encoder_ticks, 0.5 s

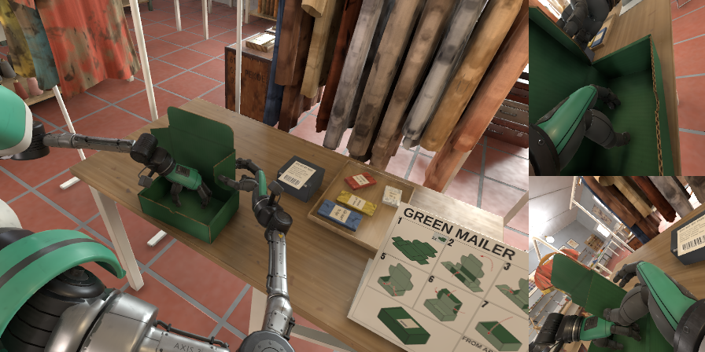R joints 54 70 -55 100 -3 30 164, 560 -167 157, -5 100 0, 100 5 -1, 54, tips 16 10 124, 23 79 124, 4 78 124, -10 40 63, -22 40 56. L joints 81 28 -78 102 61 -60 17, 503 -65 17, 1 0 -100, -55 84 0, 58, tips 16 -10 124, 24 -83 125, 7 -83 125, -9 -40 66, -21 -39 60. Torso joints 172. Base. Camera 26 -529 714, 68 32 -66, 49 -87 7
2663,2844,1419,3188,2017,2394,3909,54,16,10,124,23,79,124,4,78,124,-10,40,63,-22,40,56,2970,2365,1162,3211,2745,1367,2242,58,16,-10,124,24,-83,125,7,-83,125,-9,-40,66,-21,-39,60,172,0,0,2048

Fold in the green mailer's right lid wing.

2654,2881,1432,3109,2038,2506,3909,44,15,16,124,24,74,125,7,75,125,-10,40,66,-22,40,59,2960,2420,1182,3183,2809,1385,2147,57,18,-12,125,24,-83,125,6,-83,125,-9,-40,66,-21,-40,60,172,0,0,2048
